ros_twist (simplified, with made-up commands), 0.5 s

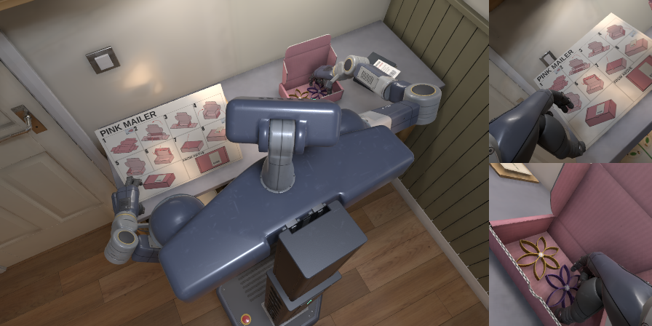R 462 -509 862, 0 0 -100, 98 20 0, 52, tips 15 1 124, 15 93 125, 6 43 73, -10 41 62, -22 39 56. L 340 290 986, 41 -14 -90, -85 29 -44, 65, tips 15 -7 124, 24 -87 125, 6 -86 125, -10 -40 66, -22 -39 60. Base. Camera -202 181 1961, 43 -21 -88, -51 -86 -4

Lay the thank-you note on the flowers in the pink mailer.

right_twist: {linear: {x: -0.061, y: 0.055, z: 0.140}, angular: {x: 0.00, y: 0.00, z: 0.17}}
right_gripper: {position: 0.051}
right_thumb: {thumb_x: 0.000, thumb_y: 0.000, thumb_z: 0.000}
right_index: {index_x: 0.000, index_y: 0.000, index_z: 0.000}
right_middle: {middle_x: 0.000, middle_y: 0.000, middle_z: 0.000}
right_ring: {ring_x: 0.000, ring_y: 0.000, ring_z: 0.005}
right_little: {little_x: 0.000, little_y: -0.001, little_z: 0.005}
left_twist: {linear: {x: 0.000, y: 0.000, z: 0.000}, angular: {x: 0.00, y: 0.00, z: 0.00}}
left_gripper: {position: 0.065}
left_thumb: {thumb_x: 0.000, thumb_y: 0.000, thumb_z: 0.000}
left_index: {index_x: 0.000, index_y: 0.000, index_z: 0.000}
left_middle: {middle_x: 0.000, middle_y: 0.000, middle_z: 0.000}
left_ring: {ring_x: 0.000, ring_y: 0.000, ring_z: 0.000}
left_little: {little_x: 0.000, little_y: 0.000, little_z: 0.000}
cmd_vel: {linear: {x: 0.000, y: 0.000}, angular: {z: 0.000}}
